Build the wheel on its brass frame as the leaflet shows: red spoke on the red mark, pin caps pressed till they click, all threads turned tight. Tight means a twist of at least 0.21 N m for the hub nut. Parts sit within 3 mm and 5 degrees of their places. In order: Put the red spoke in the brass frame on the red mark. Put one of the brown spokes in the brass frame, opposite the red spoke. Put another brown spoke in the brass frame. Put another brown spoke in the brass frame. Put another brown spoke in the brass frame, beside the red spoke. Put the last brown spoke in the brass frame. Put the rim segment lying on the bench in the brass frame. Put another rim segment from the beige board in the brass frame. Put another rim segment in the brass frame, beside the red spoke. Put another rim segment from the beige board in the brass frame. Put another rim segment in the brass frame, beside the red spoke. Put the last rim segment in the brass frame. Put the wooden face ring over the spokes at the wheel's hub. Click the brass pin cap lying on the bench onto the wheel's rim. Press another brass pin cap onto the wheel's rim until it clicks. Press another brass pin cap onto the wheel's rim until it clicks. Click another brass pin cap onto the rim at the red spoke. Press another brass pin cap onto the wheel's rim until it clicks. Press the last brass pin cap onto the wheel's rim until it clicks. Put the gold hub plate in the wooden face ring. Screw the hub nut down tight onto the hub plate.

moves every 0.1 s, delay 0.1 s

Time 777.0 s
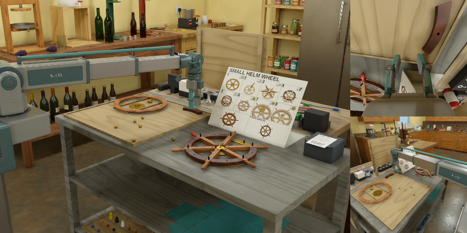C520 R523661741500600499558501581040e503603730

R502507543501511500500
R502512533500508500500
R501515524500506500500
R500515515500504500500
R500511507
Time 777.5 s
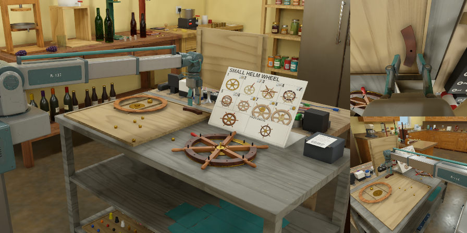C520 R524665757500600499569501572040e504608743

R500507502
hold
hold
hold
R500505499
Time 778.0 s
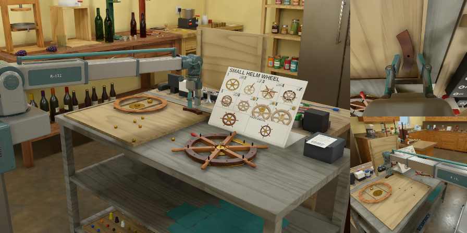C520 R524668758500600500570500571040e504609743

R500509499
R501511499
R501510500
R500507500
R500505500
